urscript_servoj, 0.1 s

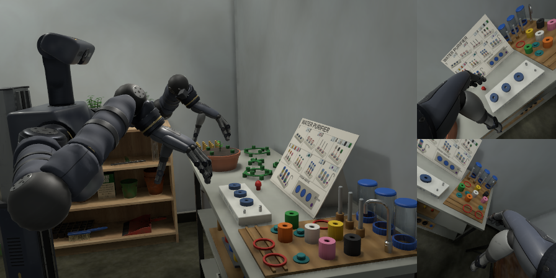R joints 75 71 -44 138 77 -98 60, 409 -261 241, 0 0 -100, 100 0 0, 96, tips 15 -12 123, 21 106 124, 4 106 125, -13 107 122, -28 104 102. L joints 91 49 -66 122 68 -98 67, 495 172 248, 0 0 -100, -100 0 0, 96, tips 15 12 123, 21 -106 124, 4 -106 125, -13 -107 122, -28 -104 102. Torso joints 598. Base. Camera 458 -1099 502, 2 98 -20, 100 -3 -5
servoj([1.3058, 1.2324, -0.7648, 2.4084, 1.3373, -1.7164, 1.0448]) # right
rq_move(0) # right
set_thumb([0.015, -0.012, 0.123]) # right
set_index([0.021, 0.106, 0.124]) # right
set_middle([0.004, 0.106, 0.125]) # right
set_ring([-0.013, 0.107, 0.122]) # right
set_little([-0.028, 0.104, 0.102]) # right
servoj([1.5812, 0.8536, -1.1473, 2.1293, 1.1868, -1.7134, 1.1608]) # left
rq_move(0) # left
set_thumb([0.015, 0.012, 0.123]) # left
set_index([0.021, -0.106, 0.124]) # left
set_middle([0.004, -0.106, 0.125]) # left
set_ring([-0.013, -0.107, 0.122]) # left
set_little([-0.028, -0.104, 0.102]) # left
set_torso([0.598])
set_base([0.000, 0.000, 0.0000])

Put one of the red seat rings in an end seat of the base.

sync()
